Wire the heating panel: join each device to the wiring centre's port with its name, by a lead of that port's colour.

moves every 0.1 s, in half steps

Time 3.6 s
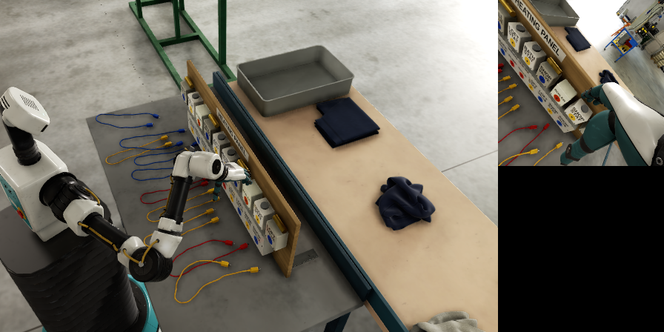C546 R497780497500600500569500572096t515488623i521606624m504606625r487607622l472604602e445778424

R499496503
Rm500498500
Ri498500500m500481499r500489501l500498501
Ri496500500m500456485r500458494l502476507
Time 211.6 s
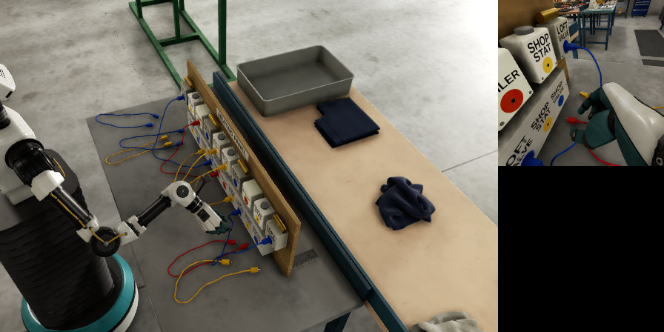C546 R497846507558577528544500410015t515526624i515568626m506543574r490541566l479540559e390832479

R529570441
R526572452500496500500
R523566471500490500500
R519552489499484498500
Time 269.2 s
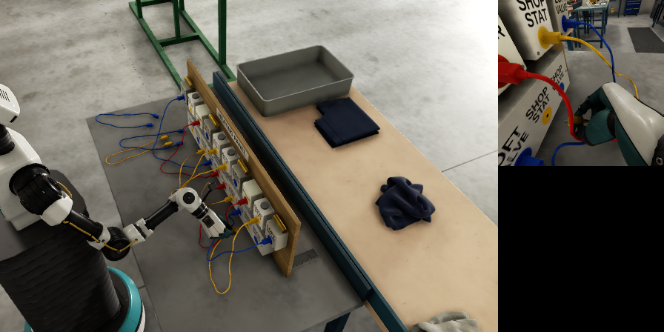C546 R501858512560576524538500407002t512534624i518557626m506545563r490542557l478541551e395846487

R521498513
R507498505
hold
hold
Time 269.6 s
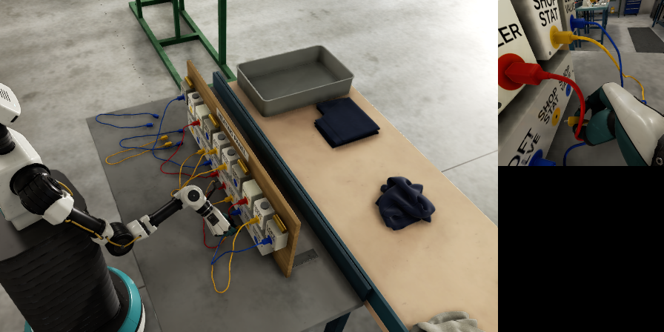C546 R504858513560576524538500407002t512534624i518557626m506545562r490542556l478541551e397844490

hold
R499496503499506498500
R502496504501512497500
R504496507502518495500
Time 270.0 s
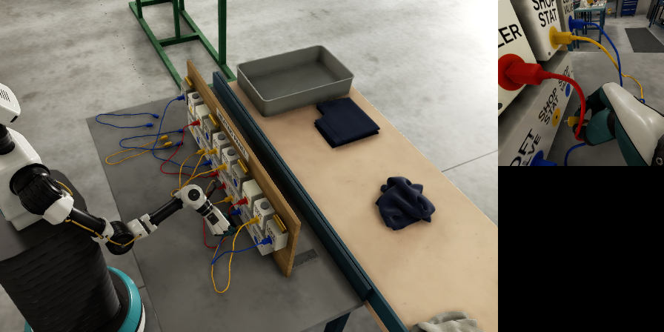C546 R505858514561576522534500406002t512534624i518557626m506545562r490542556l478541551e398844491

R506496506502522495500
R504496507502520495500
R503494505502516495500
R505496504
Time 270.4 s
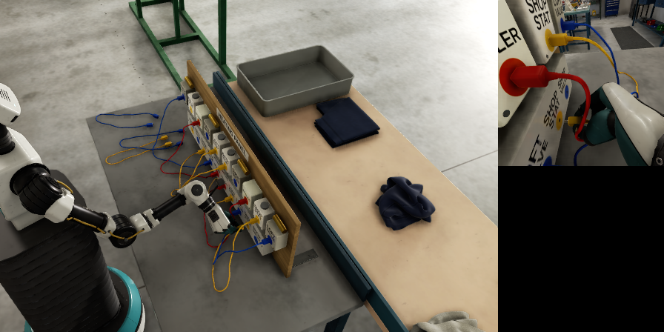C546 R506858515566573515522500402002t512534624i518557626m506545562r490542556l478541551e399842497

R509496504
R509496504
R507496505500502500500
R506496506500504500500
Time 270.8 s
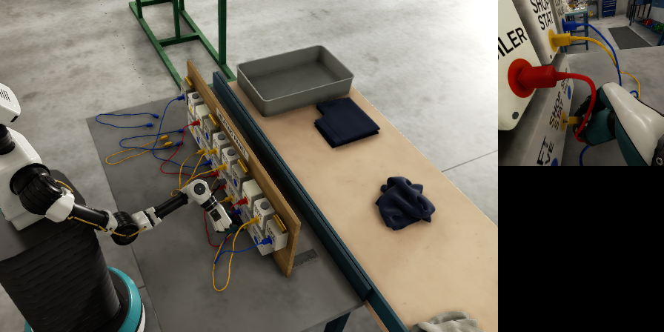C546 R508858515567573514520500402002t512534624i518557626m506545562r490542556l478541551e401840499

R505496509500506500500
hold
R501496506
hold
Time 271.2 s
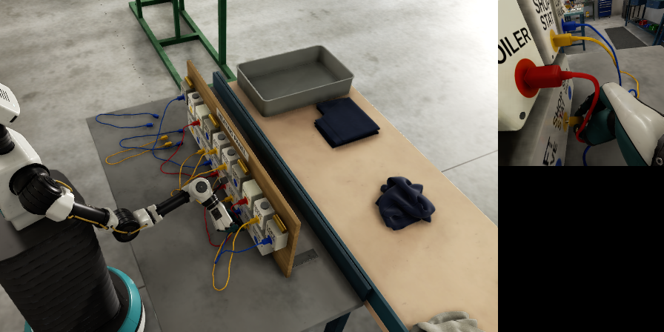C546 R509858516567573512517500402002t511534624i518558626m506545562r490542556l478541551e402839501

hold
R492498498500496500500
R484496493500492500500
R481498490499490503500
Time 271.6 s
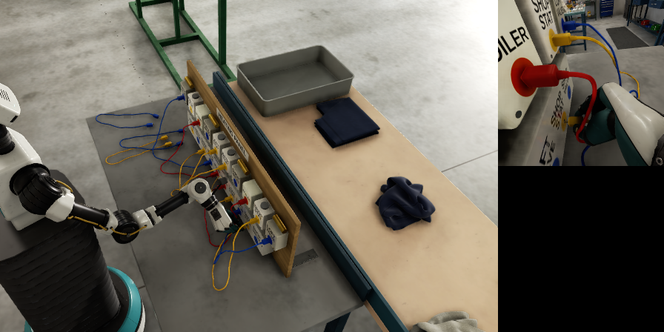C546 R508858516567573513520500402002t512534624i518557626m506545562r490542556l478541551e401840499

R484494493499488503500
R487494493499486503500
R490496494499486503500
R493496495498488505500
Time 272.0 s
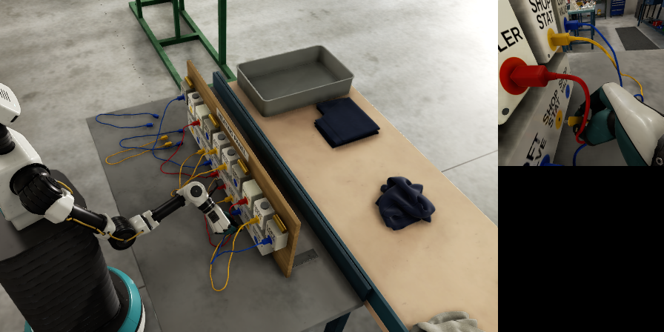C546 R506858514564575519528500404002t512534624i518557626m506545562r490542556l478541551e398843494

R493496495497488504500
R494496497499488503500
R492498498499488503500
R495496498
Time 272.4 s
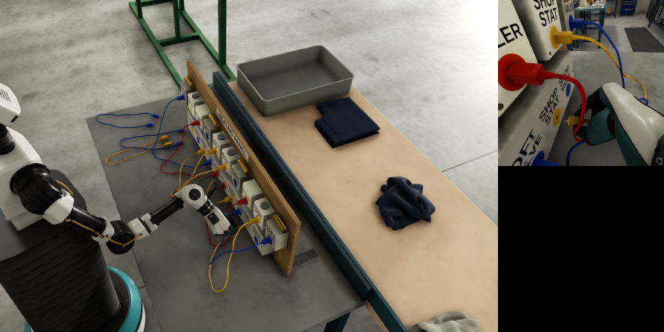C546 R505859514560576523536500407002t512534624i518557626m506545562r490542556l478541551e398844491

hold
hold
hold
hold
R498496501501504497500
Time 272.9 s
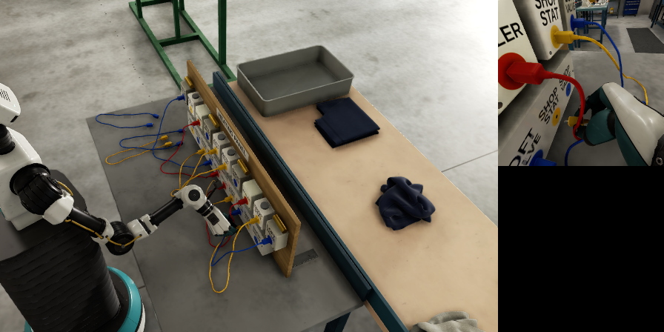C546 R505858514560577524537500407002t512534624i518557626m506545562r490542556l478541551e398844490

R499496503502510495500
R503496505504518491500
R504496507505522488500
R503496505503520489500
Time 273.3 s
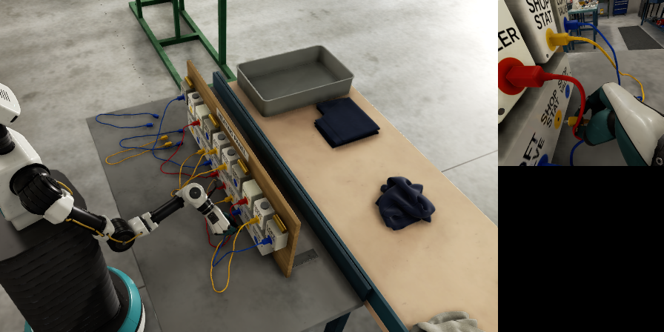C546 R506858514566573519527500404002t512534624i518557626m506545562r490542556l478541551e398843494

R502496504501514490500
R506494503502508495500
R509496504
R509494504500502500500
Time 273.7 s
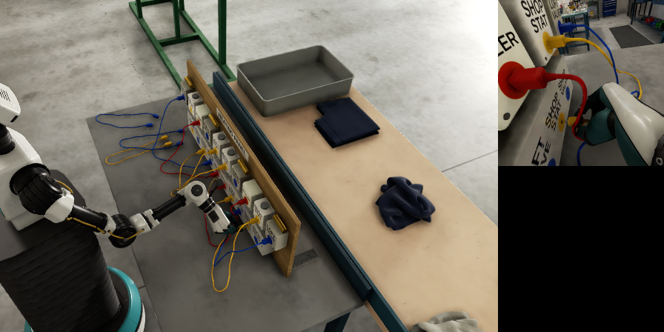C546 R508858515570570515521500402002t512534624i518557626m506545562r490542556l478541551e399842497

R506496506
R505496509500504500500
R503498510500504500500
R502496508
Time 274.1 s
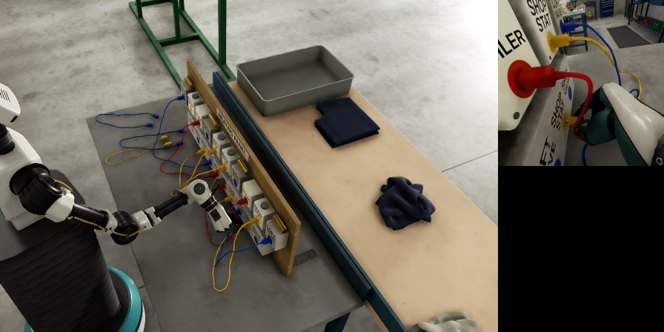C546 R509858516570570513518500402002t511534624i518558626m506545562r490542556l478541551e400840499

hold
R502496504
hold
hold
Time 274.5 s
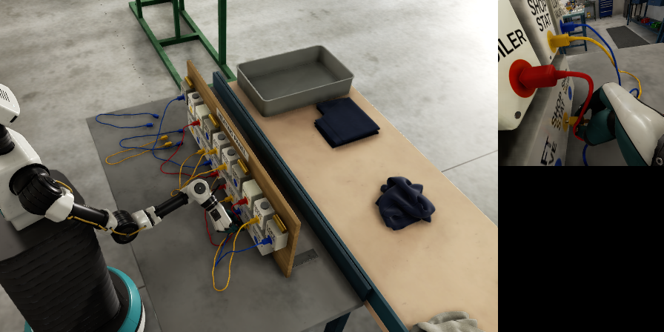C546 R509858516570570513518500402002t511534624i518558626m506545562r490542556l478541551e401840500

R503498505
R504498507
hold
hold
